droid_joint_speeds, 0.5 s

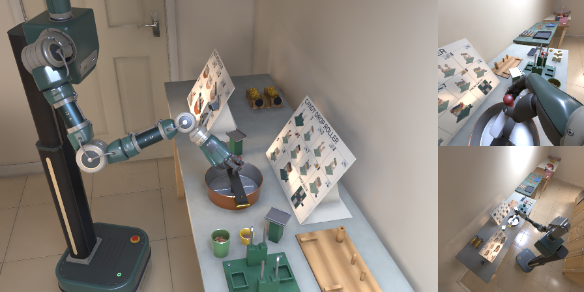R joints 24 16 -22 94 -8 -67 95, 672 -145 187, 54 38 -75, 56 -83 -1, 17, tips 15 29 124, 25 60 125, 6 62 125, -10 43 56, -22 42 51. Torso joints 846. Base. Camera 812 -1260 1048, -15 80 -58, 98 18 0

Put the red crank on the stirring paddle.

[0.00, -0.02, -0.01, -0.05, -0.04, 0.02, 0.01, 0.98, 0.000, 0.000, 0.000, 0.000, 0.000, 0.000, 0.000, 0.000, 0.000, 0.000, 0.000, 0.000, 0.000, 0.000, 0.000, 0.000, 0.000, 0.000, 0.000]
